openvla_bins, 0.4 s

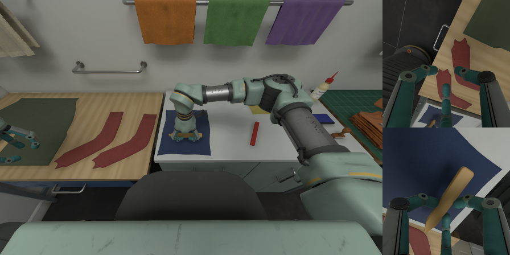R -24 46 605, 0 62 79, 0 79 -62, 30, tips 0 -25 132, 19 11 132, -19 11 132. L -546 70 412, 1 61 79, -85 -42 33, 39, tips 0 27 147, 24 -14 147, -24 -14 147. Base. Head 0 52. Camera 970, 0 -62 -79

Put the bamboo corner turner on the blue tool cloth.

128 137 141 128 128 128 26 128 128 128 128 128 128 128 128 128 128 128 128 128 128 128 71 128 128 128 128 128 128 128 128 128 128 128 128 128 128
